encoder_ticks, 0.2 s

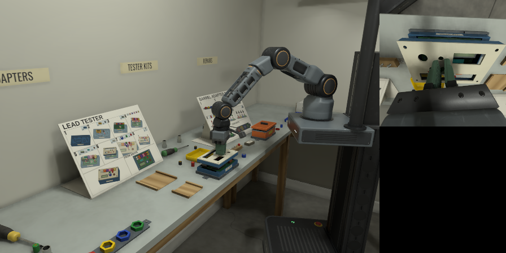R joints -31 58 77 0 45 45, 528 285 84, 0 0 -100, 24 97 0, 11. Torso joints 584. Base. Camera 479 1469 540, 15 -95 -28, -99 -16 -1
1692,2707,2923,2051,2563,2561,11,584,0,0,2048

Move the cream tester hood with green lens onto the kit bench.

1692,2690,2929,2051,2574,2561,0,584,0,0,2048
